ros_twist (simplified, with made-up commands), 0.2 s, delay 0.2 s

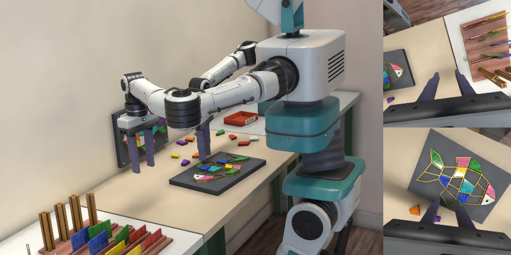R 419 0 59, -1 0 -100, -19 98 0, 46. L 414 380 161, -1 0 -100, 16 99 0, 51. Base. Camera -524 1591 751, 50 -81 -30, -86 -51 -8

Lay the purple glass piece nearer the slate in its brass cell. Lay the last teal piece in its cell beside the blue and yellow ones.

right_twist: {linear: {x: 0.152, y: -0.230, z: 0.000}, angular: {x: -0.05, y: 0.05, z: 1.53}}
right_gripper: {position: 0.046}
left_twist: {linear: {x: 0.071, y: -0.262, z: -0.069}, angular: {x: 0.01, y: -0.03, z: 0.00}}
left_gripper: {position: 0.051}
cmd_vel: {linear: {x: 0.000, y: 0.000}, angular: {z: 0.00}}
